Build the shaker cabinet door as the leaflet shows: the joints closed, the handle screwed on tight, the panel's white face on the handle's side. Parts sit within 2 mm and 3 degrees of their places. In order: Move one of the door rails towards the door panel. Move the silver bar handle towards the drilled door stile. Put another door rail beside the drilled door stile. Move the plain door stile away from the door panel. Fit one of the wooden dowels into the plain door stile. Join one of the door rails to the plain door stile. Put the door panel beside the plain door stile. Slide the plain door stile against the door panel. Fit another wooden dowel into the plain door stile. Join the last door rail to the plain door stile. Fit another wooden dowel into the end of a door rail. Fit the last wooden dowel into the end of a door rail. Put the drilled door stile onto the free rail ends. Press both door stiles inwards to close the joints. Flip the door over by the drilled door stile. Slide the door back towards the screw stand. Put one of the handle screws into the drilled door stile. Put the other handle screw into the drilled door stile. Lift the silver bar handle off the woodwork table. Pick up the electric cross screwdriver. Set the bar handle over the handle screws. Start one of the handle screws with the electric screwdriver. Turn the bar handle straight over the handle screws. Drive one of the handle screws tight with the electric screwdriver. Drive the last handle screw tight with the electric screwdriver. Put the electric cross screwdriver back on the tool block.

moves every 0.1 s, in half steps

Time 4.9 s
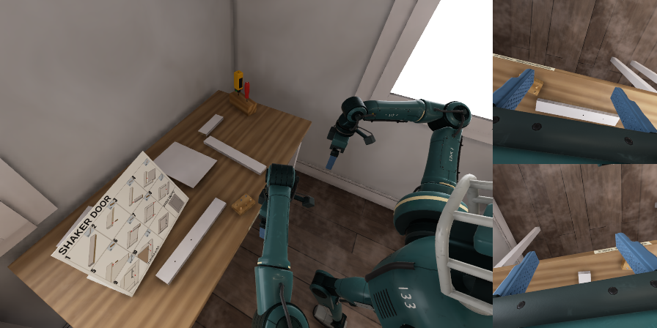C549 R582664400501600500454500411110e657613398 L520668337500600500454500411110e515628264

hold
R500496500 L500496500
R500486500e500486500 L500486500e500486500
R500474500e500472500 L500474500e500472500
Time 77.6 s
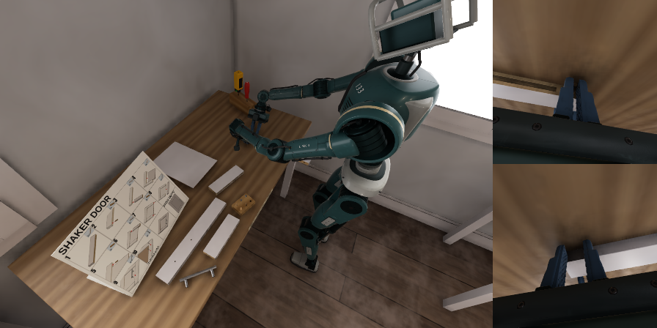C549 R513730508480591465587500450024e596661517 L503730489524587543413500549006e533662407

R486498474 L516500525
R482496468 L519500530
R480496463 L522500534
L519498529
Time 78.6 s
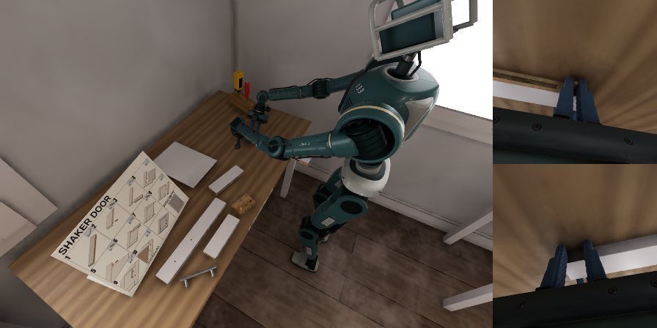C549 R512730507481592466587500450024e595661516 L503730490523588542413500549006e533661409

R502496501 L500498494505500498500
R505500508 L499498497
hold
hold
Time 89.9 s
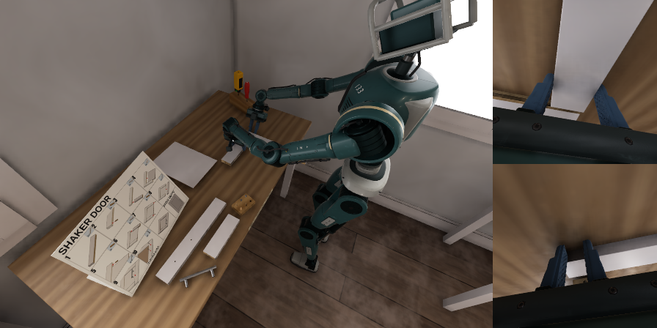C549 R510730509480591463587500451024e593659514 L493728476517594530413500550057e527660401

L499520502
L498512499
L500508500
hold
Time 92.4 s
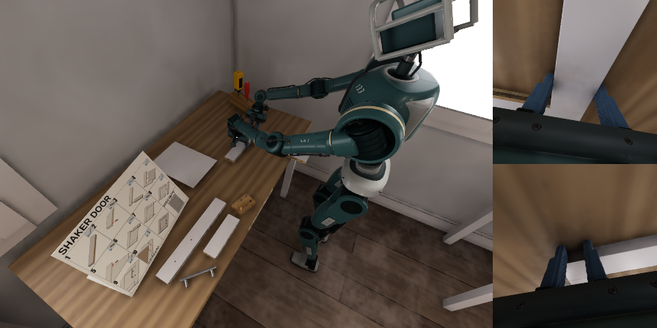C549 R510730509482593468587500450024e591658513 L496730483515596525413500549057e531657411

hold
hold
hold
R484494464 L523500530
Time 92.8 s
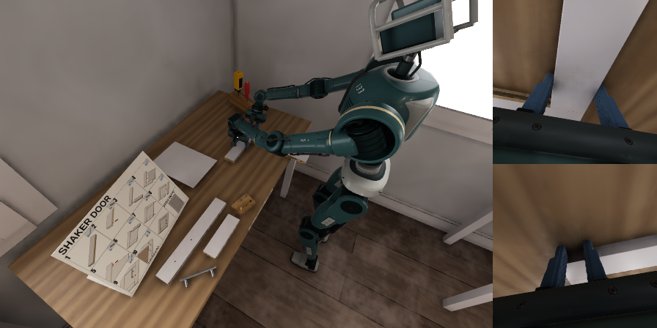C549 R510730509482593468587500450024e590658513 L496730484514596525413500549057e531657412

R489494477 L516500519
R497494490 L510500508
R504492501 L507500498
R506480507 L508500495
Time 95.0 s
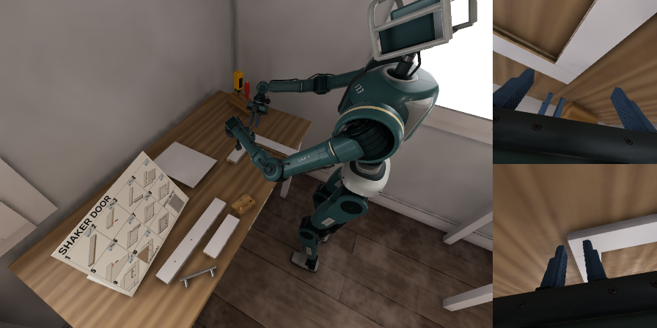C549 R511718510480591463587500451024e596657521 L497710477520581556402512517110e529667385

L469448469539442465500
L463460461539442465500
L457470454539442465500
L453480448539442465500
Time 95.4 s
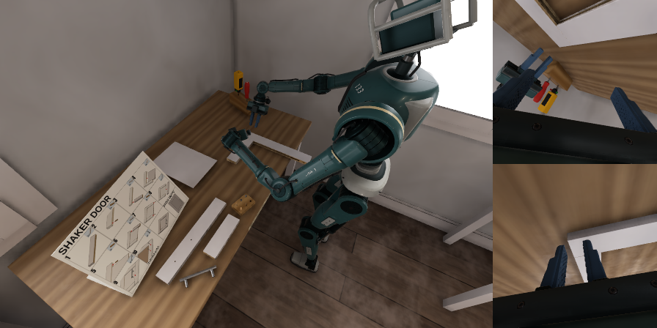C549 R511718510480591463587500451024e596657521 L490701470507558581408536483110e536675370

L449486442539442465500
L448490440537442465500
L447490437537442465500
L447492437538442467500
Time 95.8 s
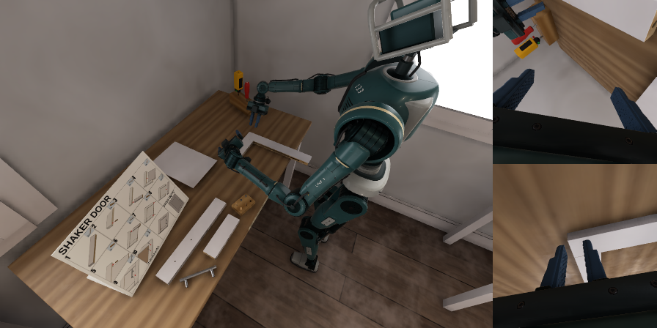C549 R511718510480591463587500451024e596657521 L479698457482536592434565462110e548681362

L447492435538442467500
L447492435536442466500
L448492434536442466500
L449494432536442466500
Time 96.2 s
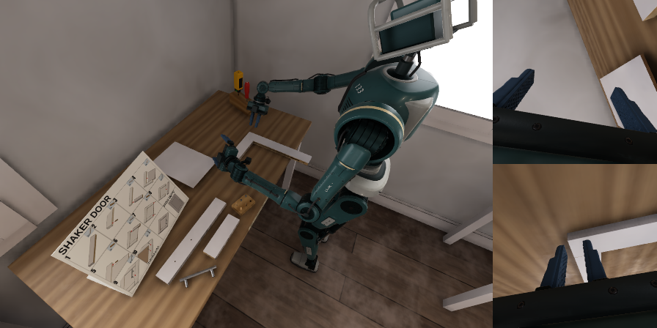C549 R511718510480591463587500451024e596657521 L467696444450520584470587462110e560686360

L447496429536442466500
L449496432538442467500
L454504436535444468500
R500500500 L466532449526456476500
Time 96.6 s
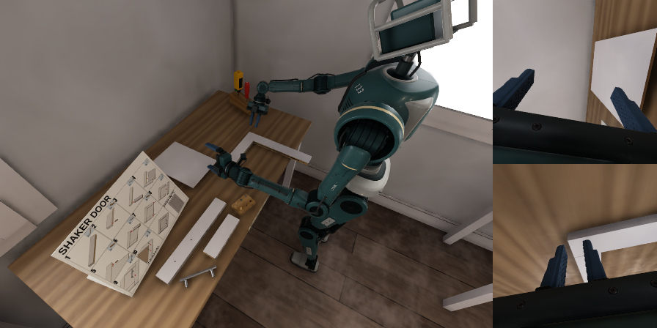C549 R511718510480591463587500451024e596657521 L457696429423516562505598482110e569690369

L477558466517472483500
L487560482
L495544496503496499500
L500526500500498500500
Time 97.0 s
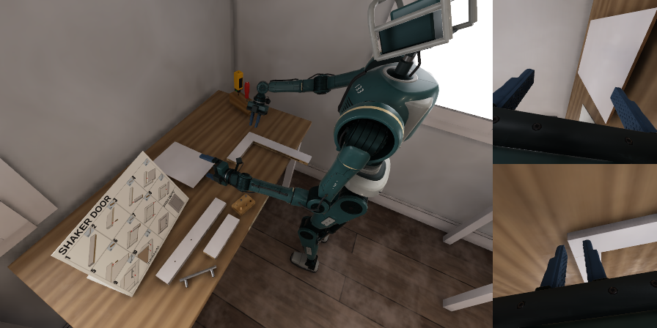C549 R511718510480591463587500451024e596657521 L454706424417517553514599491110e570691370

L500510500
hold
hold
L499520504e490496492
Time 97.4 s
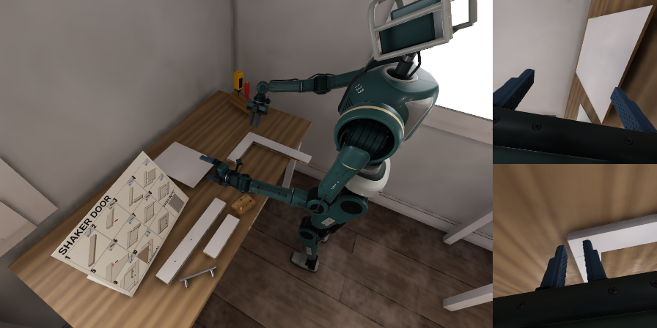C549 R511718510480591463587500451024e596657521 L454708424417517553514599491110e569690370

L495540507e480494486
L492540505e481496495
L490526505e488498510
L493516506e493500519
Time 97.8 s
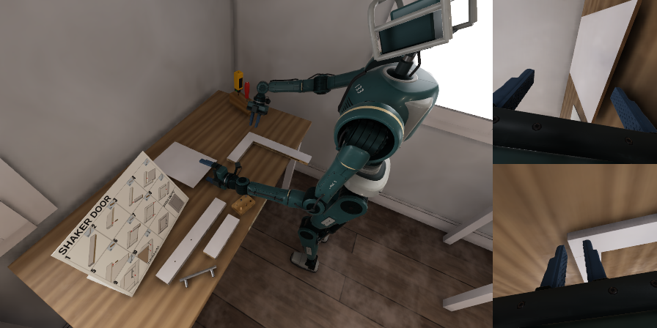C549 R511718510480591463587500451024e596657521 L452715425417517553514599491110e566690370

L496510505e497500518
L497504503e498500510
Le499500504
hold
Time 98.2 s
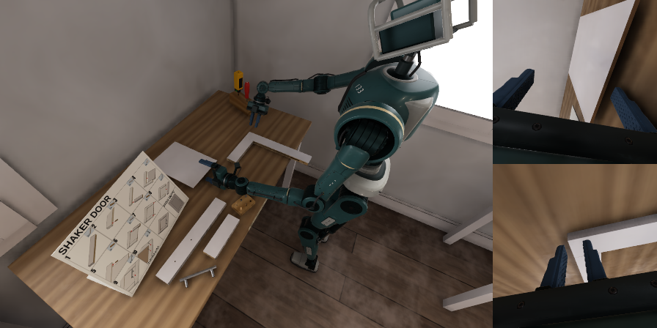C549 R511718510480591463587500451024e596657521 L451716426417517553514599491110e566690372

hold
L497500501
L495502502501500503500
L492502504
L492502504
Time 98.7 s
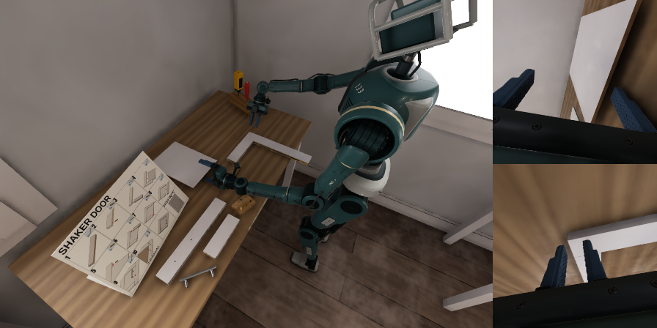C549 R511718510480591463587500451024e596657521 L451716426417516553513599491109e566690375

L484502509502500501500
L475500514501500503500
L471500519503500503500
L471502519
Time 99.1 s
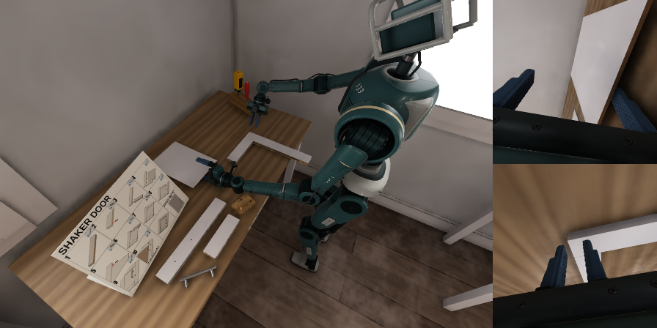C549 R511718510480591463587500451024e596657521 L446716429417514553512599492109e562689380

L477502515501500503500
L486502510501500503500
L492502505
hold
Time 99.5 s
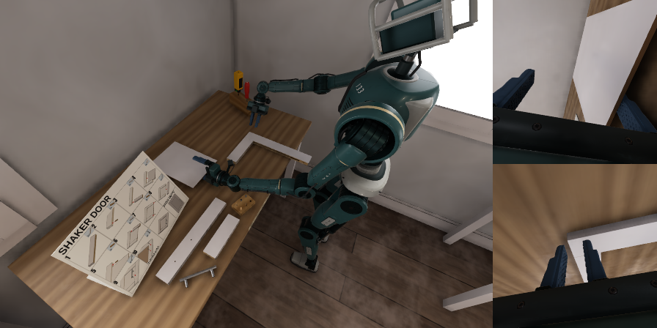C549 R511718510480591463587500451024e596657521 L443716431416513553511599493109e559687385

hold
hold
L499502502502500501460
L499502502502500501460
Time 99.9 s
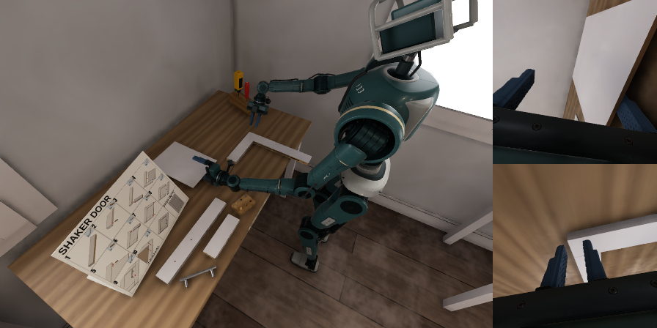C549 R511718510480591463587500451024e596657521 L443716431416514553511599493105e559687385

L497498501501500503460
L498494499501500503460
L500496500500500500460
L500498500500500500460
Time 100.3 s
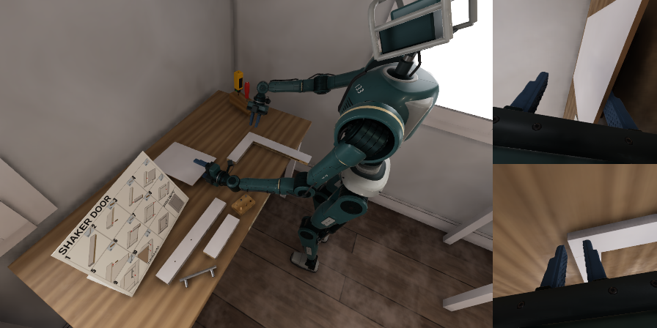C549 R511718510480591463587500451024e596657521 L443716431416513553511599493069e559687386

L501500498500500500460
L500500500500500500460
L500500500500500500460
L500498500500500500460
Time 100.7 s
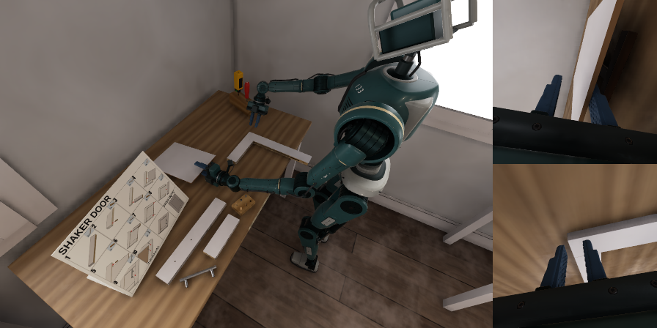C549 R511718510480591463587500451024e596657521 L443716431416513553511599493033e559687386

L500498500500500500467
hold
hold
hold
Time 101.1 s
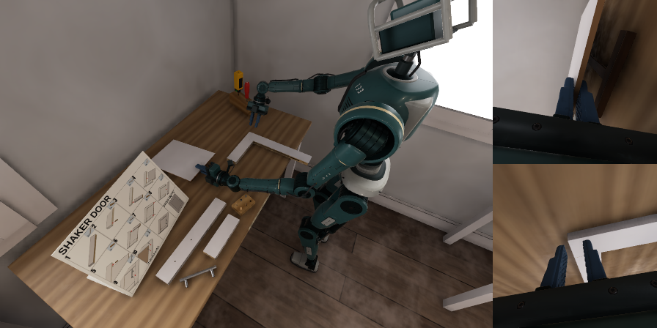C549 R511718510480591463587500451024e596657521 L443716431416513553511599493006e559687385

hold
hold
hold
hold
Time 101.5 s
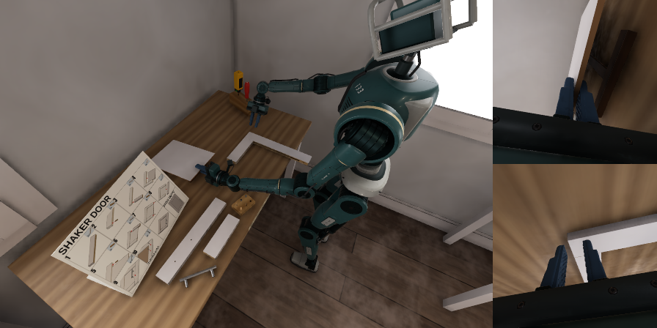C549 R511718510480591463587500451024e596657521 L443716431416514553512599493006e558687385

hold
L503494499
hold
hold
hold
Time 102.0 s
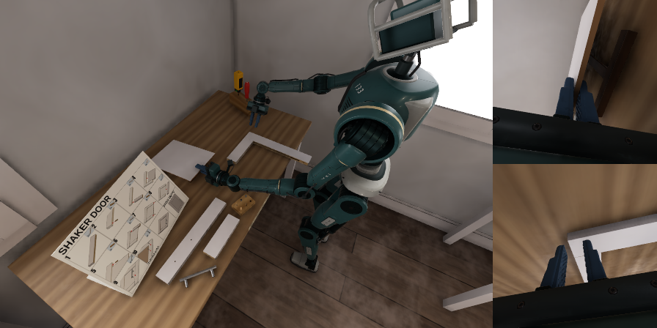C549 R511718510480591463587500451024e596657521 L443716431416514553512599493006e559687384

Le498500493
L500494500e493500478
Le492500471
Le492498471
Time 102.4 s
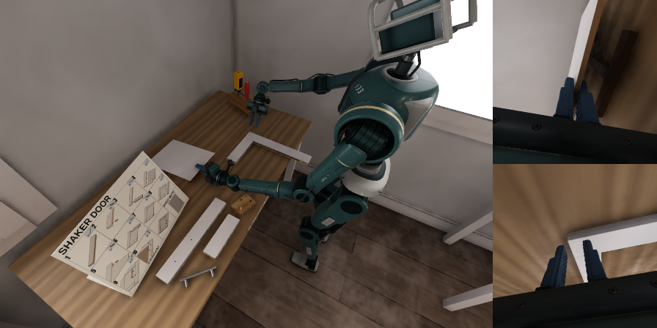C549 R511718510480591463587500451024e596657521 L443716431416514553512599493006e557687380

L502496501e490498475
Le491496479
Le492496482
Le492498486
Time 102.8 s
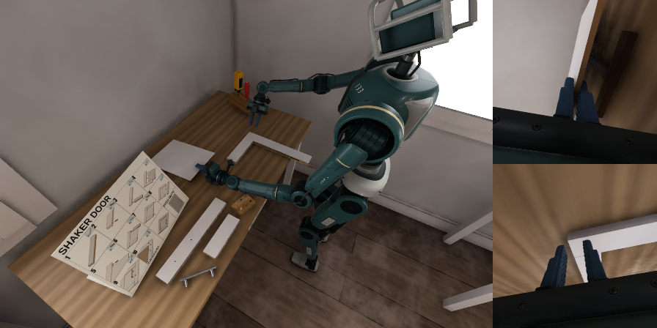C549 R511718510480591463587500451024e596657521 L443716431416514553512599492006e555686374

Le493498489
R502500501500502500540 L502492501
R510496508500526496540 L509468499
R522494517502556490540 L524444505501502503500
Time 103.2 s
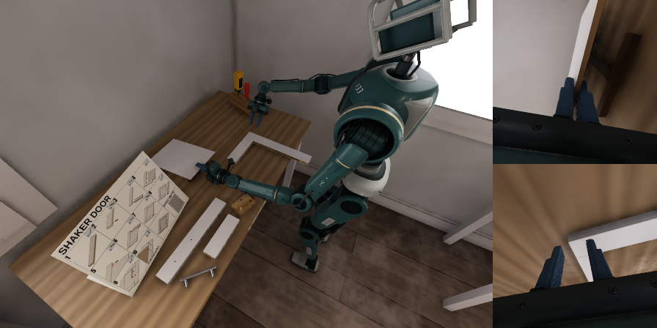C549 R513718511477591466580498440037e598658522 L444712431416514553512599492006e554686370

R529492519500572487540 L552440520502506505500
R530492518500574487540 L578456538504512506500
R531492520499574485534 L596478553506518507500
R531492520499574485500 L603492562506520507500
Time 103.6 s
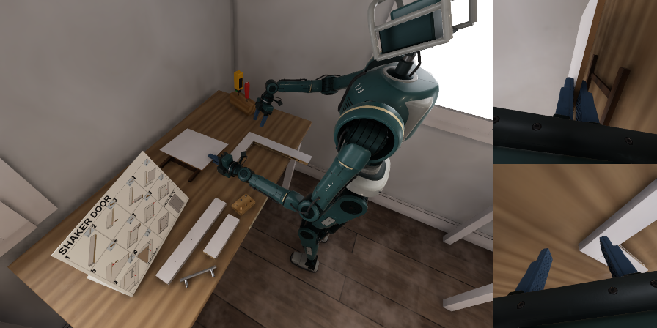C549 R519716515472594481537492408073e608662527 L461705440422511561509599493006e561687360

R533494521501576485500 L610502567506520507500
R533494521501574485500 L608502566506520507500
R533492521499574485500 L608502564506520507500
R533492521499576485500 L608502564506520507500
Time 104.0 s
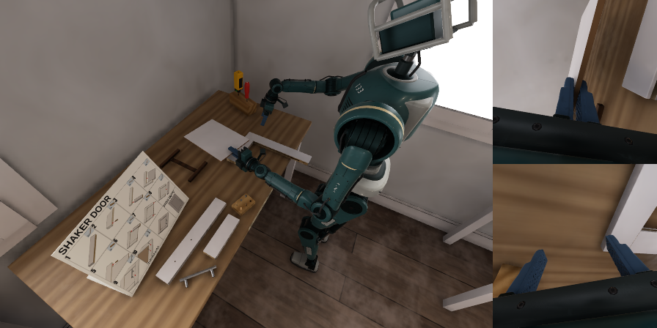C549 R526715520476597495483491402085e614664528 L484706453431507572505600495006e574690362

R535492520501576485500 L610500565506520507500
R536492518501574485500 L610500565506520507500
R536492518501574485500 L610502565506520507500
R534494517500570487500 L605502561506520507500
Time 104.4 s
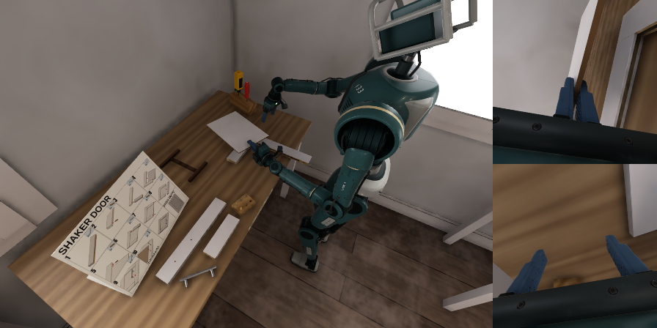C549 R533713524487599506434496425085e615666527 L508707467442502581501600498006e587692367

R527496512500558489500 L586502549505516504500e542500520
R519496507499540491500e496498500 L558500532505510504500e522500508
R509496503500520496500 L528498517504506501500e511500506
R503498503501506498500 L511498506e507500505
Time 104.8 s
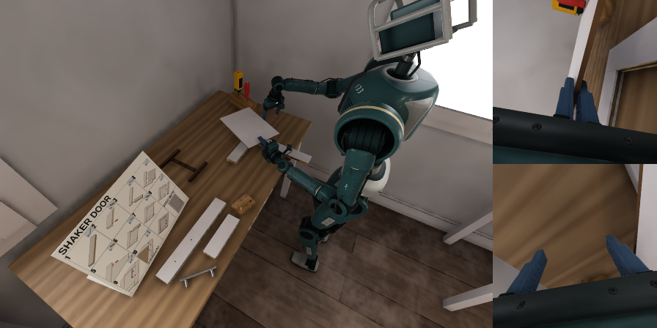C549 R537712525493599508418499443085e615666526 L518707473448501585500600499006e593692369

Le503500503
R501500498500500500500
L498498499503500503500
hold
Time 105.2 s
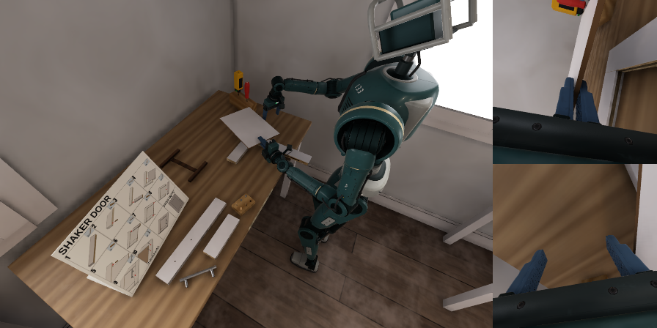C549 R537712525494599508417500444085e615666526 L518707473448500585499600499006e593692369

hold
L500498500504500501500
hold
hold
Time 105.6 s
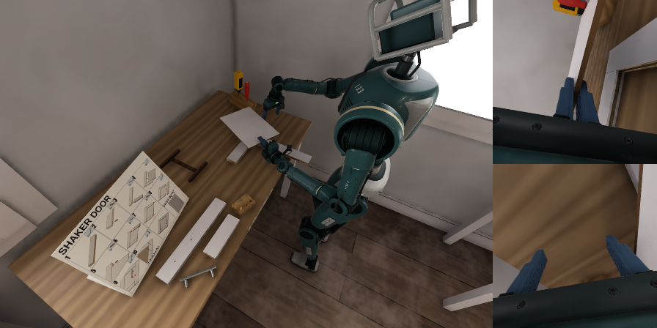C549 R537712525494599508417500444085e615666526 L518707473448499585499600500006e594692370

Le490500492
L500496500
hold
Le493500495
